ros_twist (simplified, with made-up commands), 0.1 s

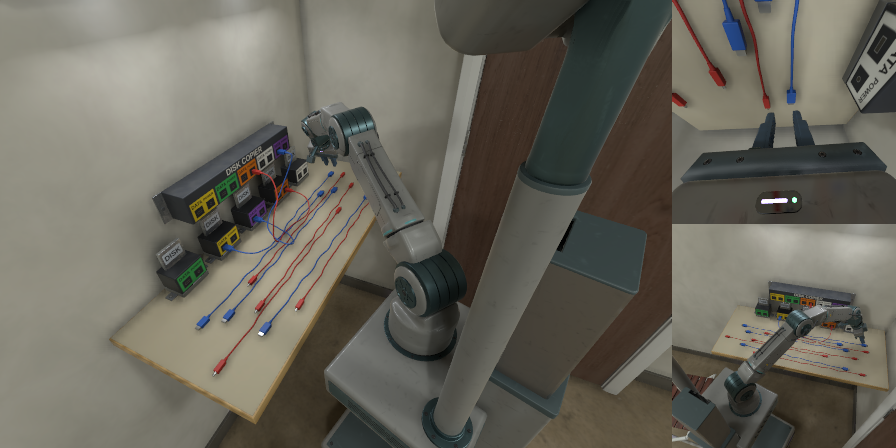R 681 -406 75, 14 -47 -87, 95 30 -1, 25. Base. Camera -93 442 676, 52 -58 -62, -77 -64 -4

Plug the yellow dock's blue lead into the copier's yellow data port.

twist: {linear: {x: 0.041, y: -0.029, z: -0.068}, angular: {x: -0.04, y: 0.01, z: -0.09}}
gripper: {position: 0.025}
cmd_vel: {linear: {x: 0.000, y: 0.000}, angular: {z: 0.00}}
